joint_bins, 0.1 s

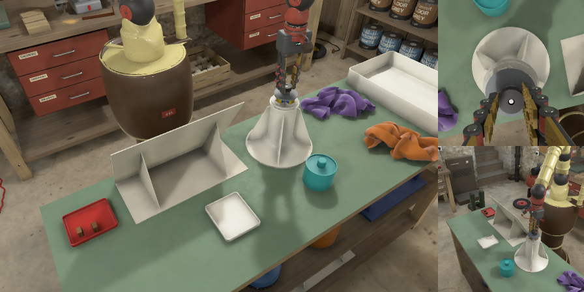R joints -28 16 27 84 0 54 -140, 563 289 1047, 0 0 -100, -20 -98 0, 31. Torso joints 257. Camera 1241 -362 1637, -63 36 -68, 51 86 -2

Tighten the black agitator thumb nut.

128 128 128 128 128 128 168 0 128
